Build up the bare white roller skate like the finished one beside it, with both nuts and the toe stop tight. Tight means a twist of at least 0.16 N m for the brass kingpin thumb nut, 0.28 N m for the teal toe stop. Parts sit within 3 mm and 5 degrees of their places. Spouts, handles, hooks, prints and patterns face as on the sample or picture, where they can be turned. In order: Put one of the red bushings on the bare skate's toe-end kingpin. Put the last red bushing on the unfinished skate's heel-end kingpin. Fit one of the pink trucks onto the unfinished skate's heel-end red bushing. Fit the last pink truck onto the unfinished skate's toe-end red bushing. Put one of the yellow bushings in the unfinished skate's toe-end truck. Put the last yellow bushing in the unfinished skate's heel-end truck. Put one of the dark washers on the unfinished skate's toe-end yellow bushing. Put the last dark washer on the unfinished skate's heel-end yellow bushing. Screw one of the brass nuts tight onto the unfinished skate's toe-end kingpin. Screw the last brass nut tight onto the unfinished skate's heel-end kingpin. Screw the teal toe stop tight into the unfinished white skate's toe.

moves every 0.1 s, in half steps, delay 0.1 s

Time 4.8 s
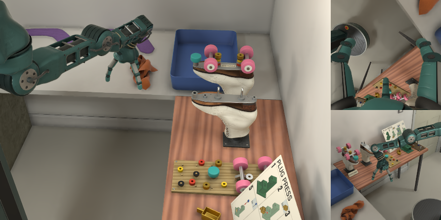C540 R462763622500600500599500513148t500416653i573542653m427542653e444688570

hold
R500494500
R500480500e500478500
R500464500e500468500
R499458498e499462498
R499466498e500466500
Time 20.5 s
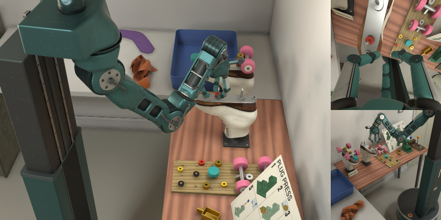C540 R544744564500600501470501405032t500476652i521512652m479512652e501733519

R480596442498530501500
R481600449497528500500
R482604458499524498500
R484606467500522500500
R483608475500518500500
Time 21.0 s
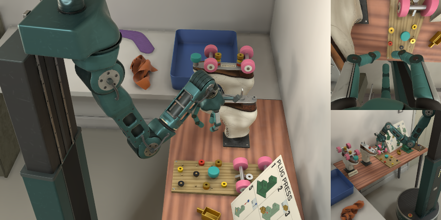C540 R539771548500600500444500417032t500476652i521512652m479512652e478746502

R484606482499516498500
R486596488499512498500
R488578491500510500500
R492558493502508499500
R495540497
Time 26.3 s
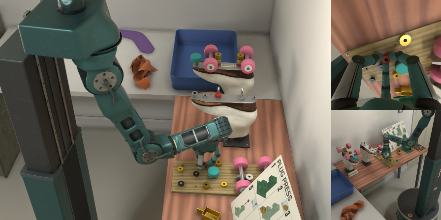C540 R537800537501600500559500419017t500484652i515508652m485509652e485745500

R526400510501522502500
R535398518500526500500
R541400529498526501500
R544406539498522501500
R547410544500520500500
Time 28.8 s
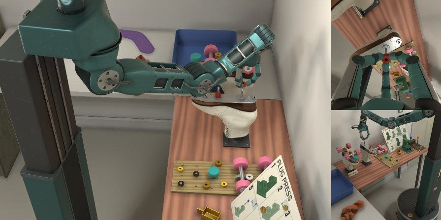C540 R572740578500600500543500410017t500484652i515508652m485509652e525701530

R500516500
R499510498
R499506498
hold
hold
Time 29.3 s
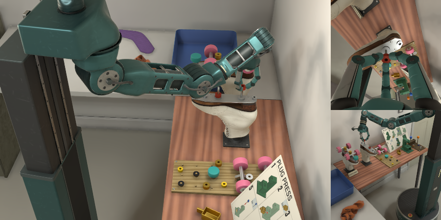C540 R572743578500600500543500410017t500484652i515508652m485509652e525702529

hold
R500508500
R500518500
R500530500
R500536500
R500532500
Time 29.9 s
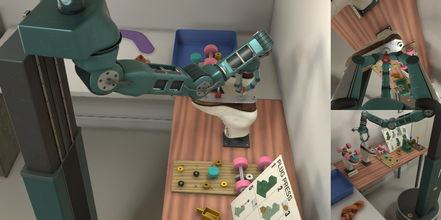C540 R572747578500600500543500410017t500484652i515508652m485509652e524703529

R500524500
R500516500
R500512500
hold
R500502500
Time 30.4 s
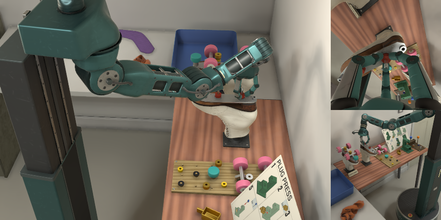C540 R572753578500600500543500410017t500484652i515508652m485509652e524704529

hold
hold
Rt500496499i503502500m497502500
hold
Rt500496499
Rt500496499i503502499m497502499
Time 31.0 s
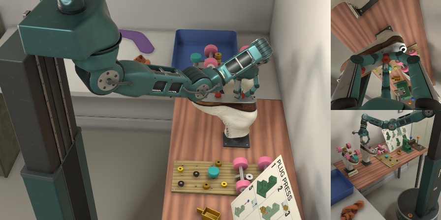C540 R572753578500600500543500410023t500481651i517510652m483510652e524704529

Rt500494500i503502500m497502500
Rt500492501
Rt500491502i502501501
Rt500491502m500500501
Rt500491501
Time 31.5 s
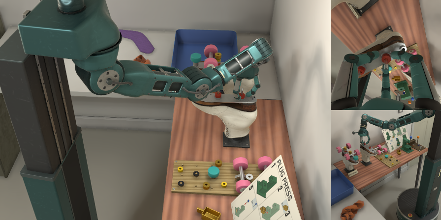C540 R572753578500600500543500410033t500472651i520512652m480512652e524704529

Rt500492501
Rt500492500
Rt500494500
R500498500t500496500
R500488500
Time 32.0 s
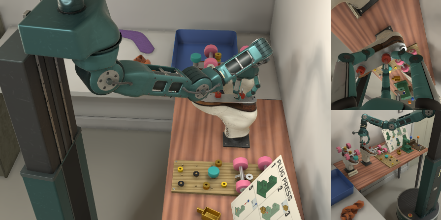C540 R572753578500600500543500410042t500460653i520512652m480512653e524704529

R500474500
R499448498
R497436490
R488462459500496500500
R480504422
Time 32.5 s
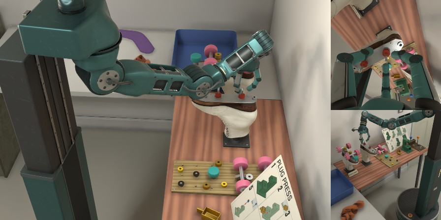C540 R572742577500600500543500410043t500458653i520512652m480512653e524704527

R488536400
R507550398
R521562407500496503500
R526574416498490501500
R526584429500478500500
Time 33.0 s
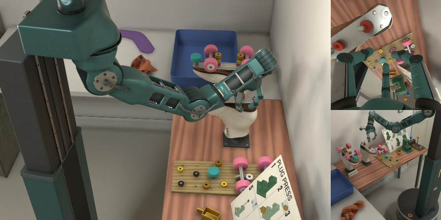C540 R572753553499600501546501411043t500458653i520512652m480512653e522717513

R523588436499466498500
R520588441498452497500
R516584446499444496500
R508572455499438493500
R505560461500436490500
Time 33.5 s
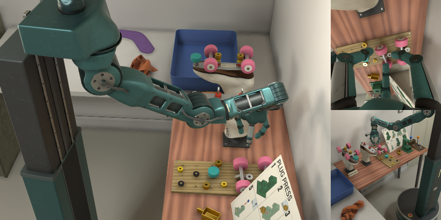C540 R578776537501600500575499434043t500458653i520512652m480512653e527713508

R503548468500436490500
R502538473499436488500
R501530476499436488500
R500526477497436490500
R502518480494436492500
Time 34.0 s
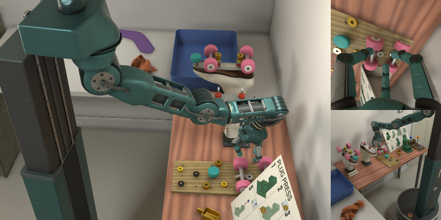C540 R578787529510599503599490486043t500458653i520512652m480512653e528711509

R501514482492436493500
R503506485492436496500
R502504486492438499500
R502498486493438501500
R498496484494436505500
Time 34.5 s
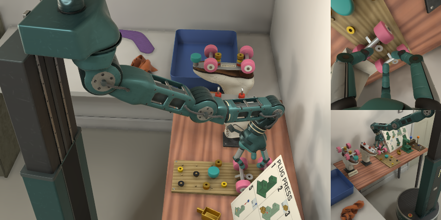C540 R579789524513599503590487542043t500458653i520512652m480512653e527711511

R496494482493436508500
R495496481493436508500
R490500477495438507500
R485502474498438507500
R479506470502438506500
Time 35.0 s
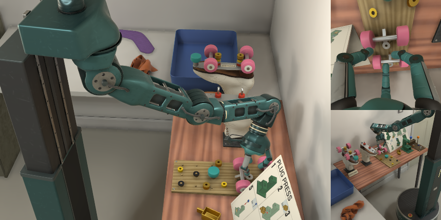C540 R578788520506600503558494581043t500458653i520512652m480512653e524715512

R477508470505440503500
R473512473508446501500
R477512477508456501500
R482510484507468499500
R489506489504478499500
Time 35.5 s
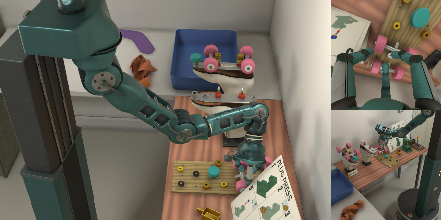C540 R572791512499599510509490599043t500458653i520512652m480512653e510731505

R492504493504486499500t500499500
R496504495503492500500t500498500
Rt500497500
Rt500497500
hold
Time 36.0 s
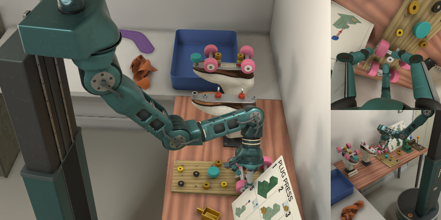C540 R570792511499599512500488599043t500457653i520512652m480512653e507733504

hold
R500510500t500500499
R498522501t500502500
R498536504t500503500
R499544506t500503501
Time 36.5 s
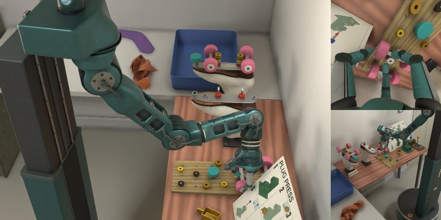C540 R570796511499599512500488599042t500458652i520512652m480512653e507733504

R501540504
R502528503t500498502
R503518500t500495501
R502510499t500493500
R500506500t500494499
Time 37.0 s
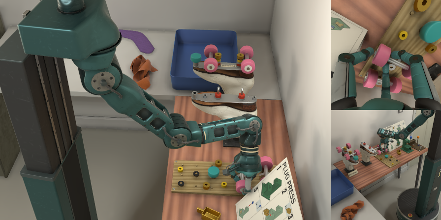C540 R570802512499599512500488599043t500457653i520512652m480512653e508732505

R500502500t500496498
Rt500499498
Rt500503499
Rt500502501i499499501m503498500
Rt500504501i497498500m505497500
R500502500t500504501i496498500
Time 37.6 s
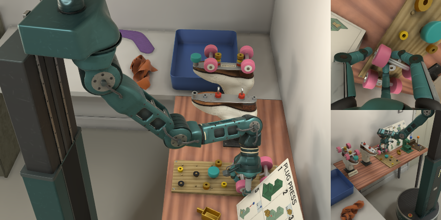C540 R570802512499599512500488599042t500456652i520511653m482510653e508732504

Rt500505500i495497500m505497500
Rt500505500m505497500
R500500500t500505500i496498500m505497500
Rt500501500i499500500m503498500
R500502500t500507498i491495495m509495494
Rt500515496i482490489m518490488
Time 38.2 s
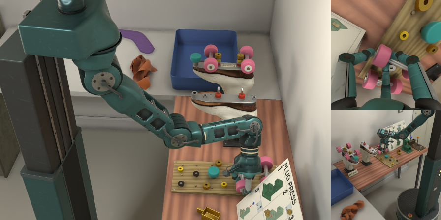C540 R570803512499599512500488599032t500461653i516509653m487508654e508732504

R500502500t500521493i476486484m524486482
Rm523487484
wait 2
R500490500
R501478502
R503460508494504499500
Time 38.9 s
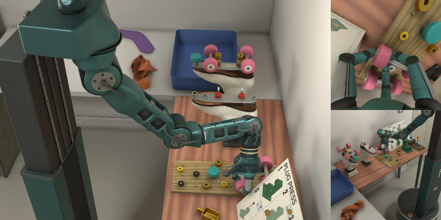C540 R570802512499599512500488599027t500463652i514508652m488507652e508732504

R508444519490510500500
R521432542484524500500
R531432562483540498500
R532450569489552496500
R525470561499558493500
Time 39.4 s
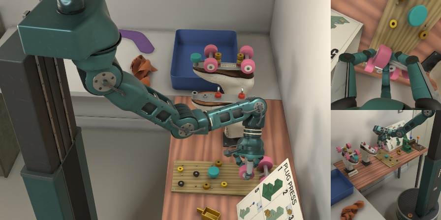C540 R575787522501600501521498598027t500463652i514508652m488507652e518720515

R519486546507562492500
R512494534510562490500
R508500527511562489500
R504504525513562490500
R504502522512562493500
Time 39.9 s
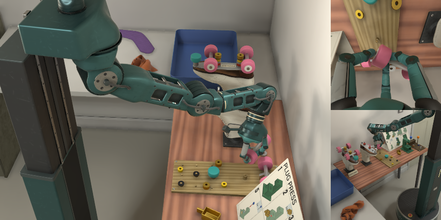C540 R578785533511599504569490572027t500463652i514508652m488507652e525710518

R504498518512562496500
R504494515512562499500
R503492513511562501500
R503486513511562504500
R504480512509562505500
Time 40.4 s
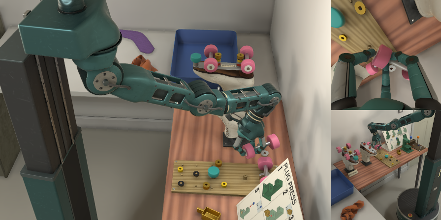C540 R579785537515599506596484523027t500463652i514508652m488507652e527708515

R506472511506564508500
R506468511506562511500
R508458514504562512500
R510450515503562513500
R512438519500562513500i478488486
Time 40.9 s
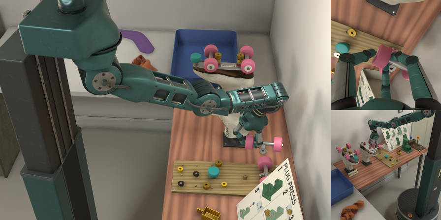C540 R581776541509600503594492468027t500463652i514508652m488507652e530705513

R513430523499562511500
R515420529499562508500
R516414536499562508500
R514410550499562506500
R511412563500562503500
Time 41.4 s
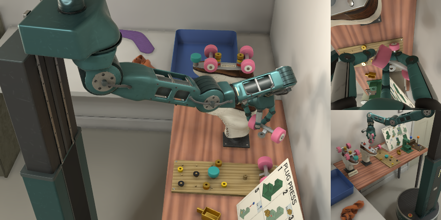C540 R584757548501600500563500422027t500463652i514508652m488507652e532701515

R505422578498560501500
R499434587500558500500
R490450594500552500500
R484460596500548500500
R481472586502540499500
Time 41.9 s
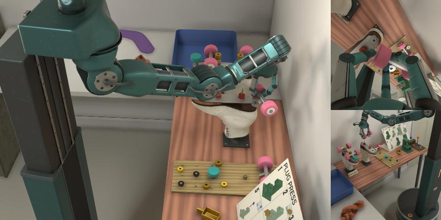C540 R585740567500600500522500402027t500463652i514508652m488507652e530698523

R480482572500532497500
R482490552499522498500
R487492535500514500500
R493494521500508500500
R496496511502506499500
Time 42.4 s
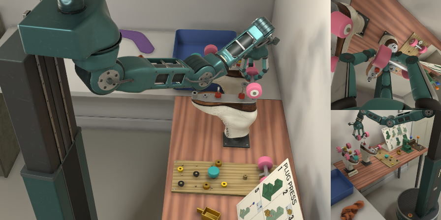C540 R580736585500600500495500400027t500463652i514508652m488507652e526696533

hold
R499500498500500500500
hold
hold
R500508500
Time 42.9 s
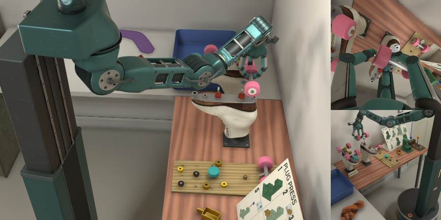C540 R580736586500600500493500400027t500463652i514508652m488507652e525696533

R500518500
R499524498
R499522498
R500516500
R500510500
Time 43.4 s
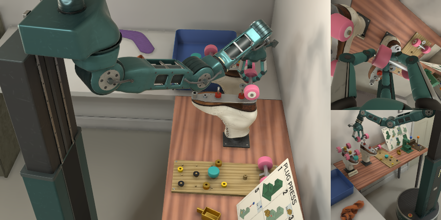C540 R580741586500600500493500400027t500463652i514508652m488507652e525698533

R500504500
hold
hold
R500510500
R499520498
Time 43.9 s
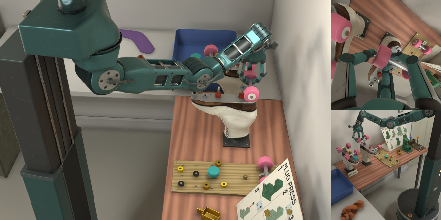C540 R580742586500600500493500400027t500463652i514508652m488507652e524699533

R499526498498498501500
R500524500
R500518500
R499514498
hold
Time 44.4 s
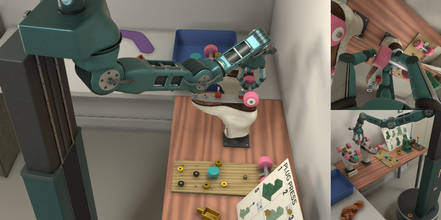C540 R580748586500600500494500400027t500463652i514508652m488507652e524700533

hold
hold
Rt500493500i505503499m495503499
Rt500490500
Rt500487499i505503499
Rt500494500i506503499m495503499
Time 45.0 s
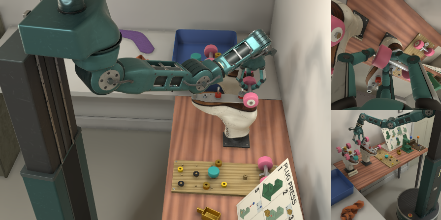C540 R580748586500600500494500400037t500457652i517510650m485509651e524700533

R498502501t500502500i504502501m494504501
Rt500506501i502501502m496502502
hold
hold
hold
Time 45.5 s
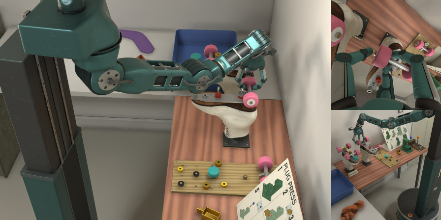C540 R580748586500600500494500400044t500457652i521512652m479512652e524700533

hold
R499488498
R500472497
R503450495
R506438485
R518442455
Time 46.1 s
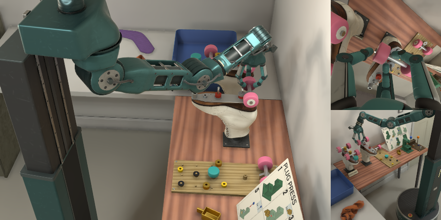C540 R580741585500600500494500400043t500458652i521512652m479512653e525698532

R528456422500498500500
R535478402
R537498398
R535526402498502501500
R529550411498504501500
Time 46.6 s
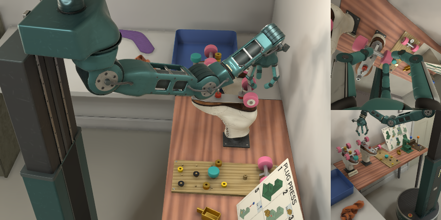C540 R588735564500600500495500400043t500458652i521512652m479512653e530701520

R520572426500506500500
R512586437
R504596446500504500500
R500598452
R497600454
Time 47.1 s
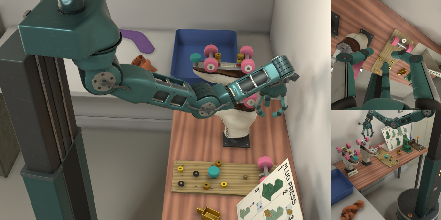C540 R592753548500600500491500400043t500458652i521512652m479512653e528709511

R497600457500502497500
R495600461498500491500
R493596462499500486500
R493582468500498480500
R495566474498498478500
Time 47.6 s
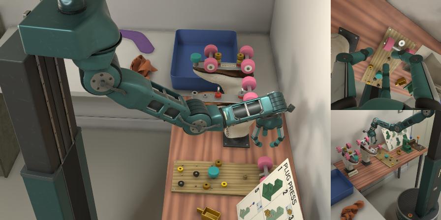C540 R591781536506600500491500400043t500458652i521512652m479512653e520723503

R498546484498498481500
R497530490499500486500
R498516494500500490500
R500510497
R502504499
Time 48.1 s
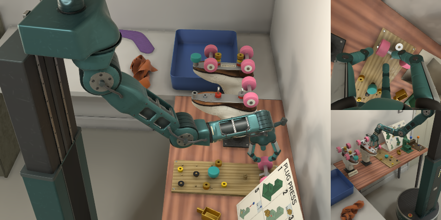C540 R590790532519598499492501400043t500458652i521512652m479512653e513729502

hold
hold
hold
R502510499
R504522499
R507534499
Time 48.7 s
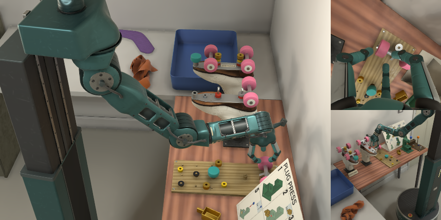C540 R590792532520598499492500400043t500458652i521512652m479512653e514728502

R510540500
R508536501
R506528501
R503516500
R502508499
